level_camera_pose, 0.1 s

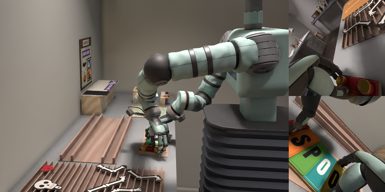R 68 496 1222, -3 100 0, -97 -3 24, 81, tips 13 -8 104, 17 85 105, 4 85 105. L 57 475 1085, 0 100 1, -55 -1 83, 26, tips 13 -20 105, 20 -59 106, 5 -58 105. Base. Camera 505, 1 25 97, 100 -2 0
R517624556497600500403497524081t500500500i500500500m500500500 L514619521500600501445499583026t500500500i500500500m500500500 B500500500

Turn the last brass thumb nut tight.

R517625555498600500403498524066t501518503i500487502m500498500 L514619521500600501419499559033t499503500i500496500m500498501
